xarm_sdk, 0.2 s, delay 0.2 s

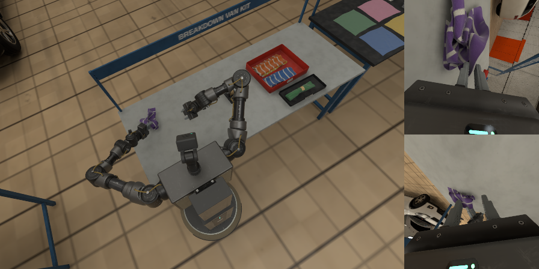R 488 -141 184, 46 36 -81, -88 5 -47, 45. L 625 94 74, 50 -76 -42, 19 -37 91, 14. Base. Camera -297 49 1407, 43 -16 -89, -50 -86 -9
right.set_servo_cartesian([487.6, -140.7, 184.4, -149.9, 20.1, -82.2])
right.set_gripper_position(346)
left.set_servo_cartesian([625.2, 94.3, 74.2, 114.8, -2.2, 32.2])
left.set_gripper_position(107)
base.move(0.0, 0.0, 0.0)

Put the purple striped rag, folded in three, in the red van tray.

right.set_servo_cartesian([487.6, -140.8, 184.4, -149.9, 20.1, -82.2])
left.set_servo_cartesian([625.1, 91.6, 79.3, 114.2, -0.1, 46.8])
